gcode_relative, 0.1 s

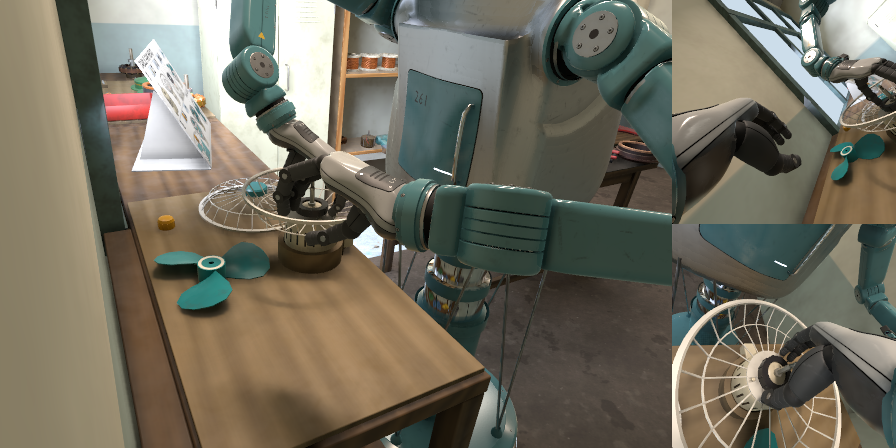R 375 -1 118, 0 1 -100, -69 72 1, 62, tips 15 8 124, 21 85 126, 4 86 126. L 490 213 206, 35 -60 -72, -36 62 -70, 28, tips 15 -25 125, 21 -68 125, 4 -69 125. Base. Camera 684 630 440, -44 -77 -46, -89 46 6

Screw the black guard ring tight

T1 G91 G1 X0.0 Y0.0 Z0.0 A-0.1 B0.1 C11.9 S62.6
T2 G91 G1 X0.0 Y0.0 Z0.0 A0.0 B0.0 C0.0 S28.4
